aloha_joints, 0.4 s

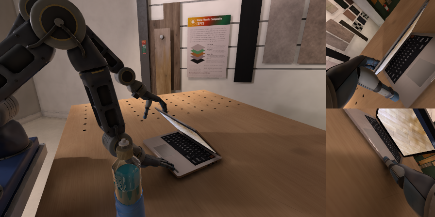R joints -5 44 -1 126 -10 -28 4, 672 -78 0, 1 0 -100, 98 19 1, 26, tips 47 87 63, 22 121 79, 4 131 84, -15 122 82. L joints -5 29 -5 110 8 0 -4, 768 120 164, 7 0 -100, -100 -4 -7, 81, tips 13 10 103, 18 -89 104, 3 -90 105, -11 -90 102. Torso joints 604. Camera 530 -598 443, 34 89 -32, 93 -37 -3
[-0.082, 0.510, -0.085, 1.916, 0.143, -0.004, -0.074, 1.00, 0.013, 0.010, 0.103, 0.018, -0.089, 0.104, 0.003, -0.090, 0.105, -0.011, -0.090, 0.102, -0.080, 0.772, -0.016, 2.201, -0.176, -0.491, 0.066, 0.32, 0.047, 0.087, 0.063, 0.022, 0.121, 0.079, 0.004, 0.131, 0.084, -0.015, 0.122, 0.082, 0.604]

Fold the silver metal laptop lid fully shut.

[-0.077, 0.562, -0.051, 2.095, 0.142, -0.166, -0.060, 1.00, 0.013, 0.010, 0.103, 0.018, -0.088, 0.105, 0.003, -0.089, 0.105, -0.011, -0.090, 0.102, -0.079, 0.773, -0.014, 2.195, -0.180, -0.473, 0.068, 0.28, 0.046, 0.087, 0.063, 0.022, 0.120, 0.081, 0.003, 0.125, 0.090, -0.015, 0.122, 0.082, 0.604]
